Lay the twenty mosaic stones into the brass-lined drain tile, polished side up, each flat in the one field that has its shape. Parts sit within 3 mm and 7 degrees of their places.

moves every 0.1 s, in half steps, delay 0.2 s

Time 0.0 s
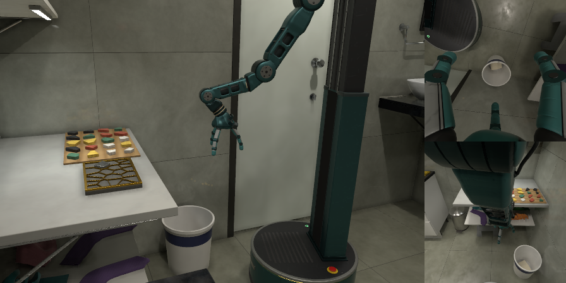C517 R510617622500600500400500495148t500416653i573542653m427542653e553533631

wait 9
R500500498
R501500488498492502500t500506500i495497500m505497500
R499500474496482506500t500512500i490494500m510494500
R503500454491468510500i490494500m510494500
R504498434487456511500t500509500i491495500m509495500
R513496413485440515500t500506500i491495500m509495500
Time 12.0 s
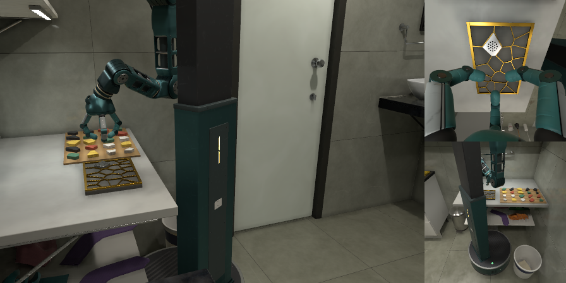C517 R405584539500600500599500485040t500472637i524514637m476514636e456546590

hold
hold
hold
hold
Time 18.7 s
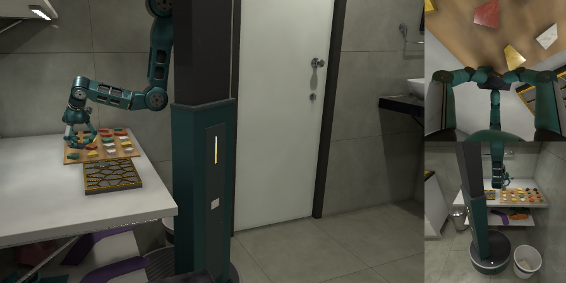C517 R372602571500600501574501432033t500475636i521512637m477513637e446556584

R567502402498488500500
R566502401498490498500
R563502403498490498500
R557502413498490498500
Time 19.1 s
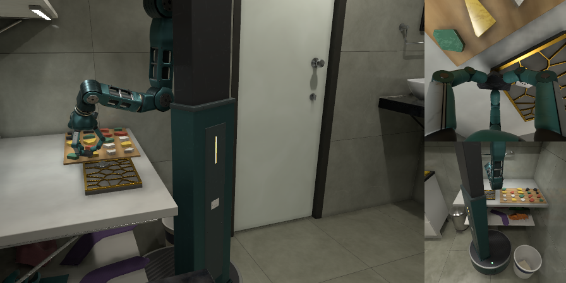C517 R384602553499600501579501438033t500475636i521512637m477513637e448556584

R550506423498492498500
R539510440500494498500
R530514456500494498500
R518516473
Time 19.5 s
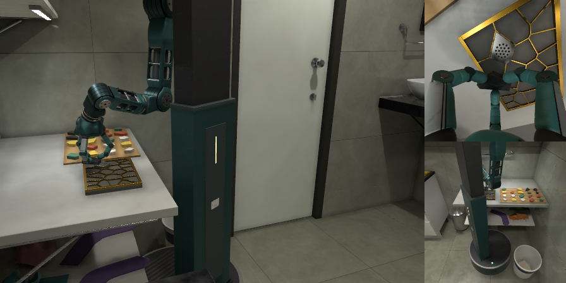C517 R397602534499600500583501444033t500475636i521512637m477513637e447556579

R507516486
hold
R500502498
R500500500
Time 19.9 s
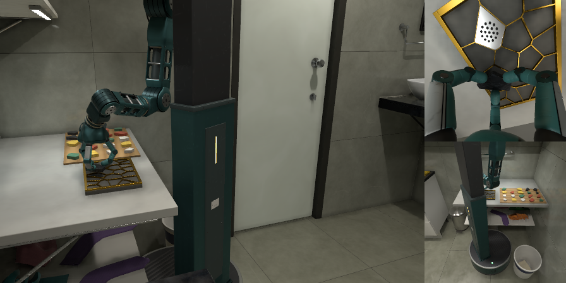C517 R401606527500600501584501446033t500475636i521512637m477513637e446555576

hold
R500502502498500500500
R502506504
R504512506496500500500
R502514504
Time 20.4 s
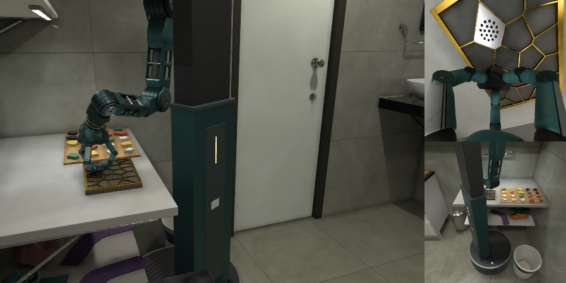C517 R401606527500600500584500446033t500475636i521512637m477513637e446555576

R500514500
R500512498
R500510498t500502499i494497497m506497496
R500506500t500501500i498499499m502499499
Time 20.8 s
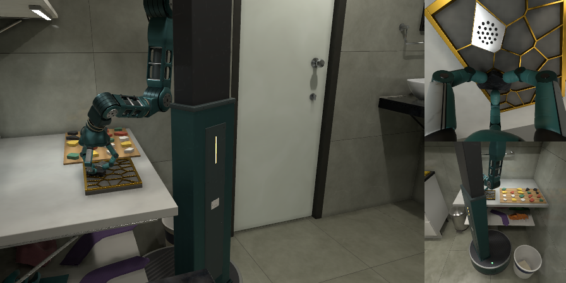C517 R402609528500600498584499446033t500475636i521512637m477513637e447556578

R500504502t500499500i501500500m499500500
Rt500498500i501501500m499501500
Rt500497500i502501500m498501500
Rt500497500i503502500m497502500
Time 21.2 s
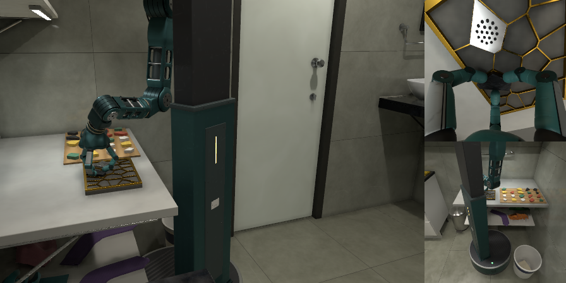C517 R401611528500600498584499446034t500475636i521512637m477513636e447556578

hold
R500498500
R500488500i502501500m501500500
R500476504500502500500t500503501i498499500m502499500
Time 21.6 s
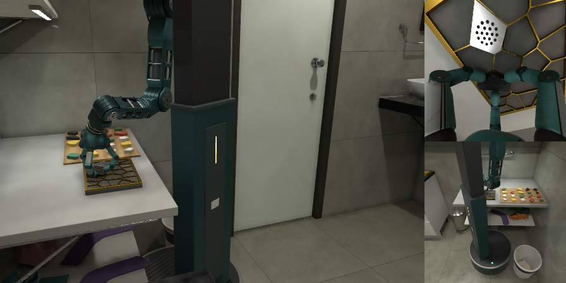C517 R401611528500600498584499446040t500472636i523513637m475515636e447556578

R491470526500512500500m504498500
R479470553500522500500t500501500i498499499m501499500
R468478578500534500500t500502498i496498497m504498498
R461488598500544500500t500499500i499500500m501500500
